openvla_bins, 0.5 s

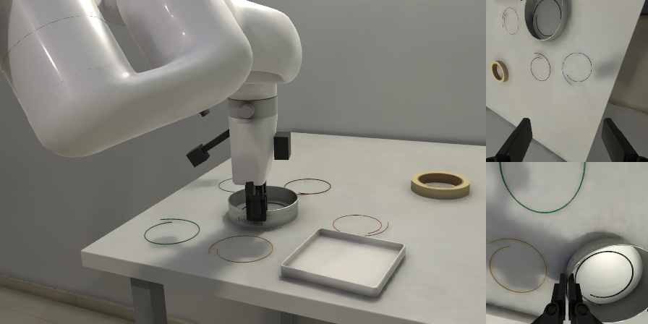R 22 69 881, 5 95 30, 20 -31 93, 3. L -40 -125 1107, 45 88 15, -84 36 40, 89. Camera 372, -5 -95 -30

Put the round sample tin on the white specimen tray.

132 113 113 127 135 129 0 128 128 128 128 128 128 254
